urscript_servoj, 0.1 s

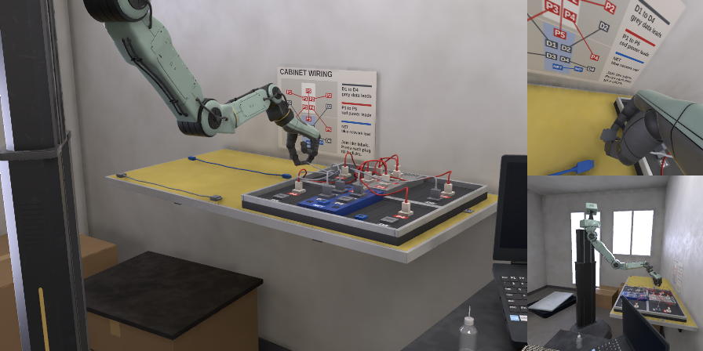R joints -49 36 63 -22 -66 52, 606 529 62, 1 17 -99, 100 7 3, 8, tips 19 36 148, 21 74 150, 9 52 80, -13 49 72. Torso joints 731. Base. Camera 161 -1481 531, 15 96 -24, 99 -16 -2
servoj([-0.8565, 0.6289, 1.0915, -0.3924, -1.1460, 0.9000])
rq_move(236)
set_thumb([0.019, 0.036, 0.148])
set_index([0.021, 0.074, 0.150])
set_middle([0.009, 0.052, 0.080])
set_ring([-0.013, 0.049, 0.072])
set_torso([0.731])
set_base([0.000, 0.000, 0.0000])

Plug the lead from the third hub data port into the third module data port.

servoj([-0.8544, 0.5626, 1.2669, -0.3816, -1.1817, 0.7319])
rq_move(255)
set_thumb([0.022, 0.051, 0.144])
set_index([0.024, 0.057, 0.145])
set_middle([0.009, 0.052, 0.078])
set_ring([-0.013, 0.049, 0.070])
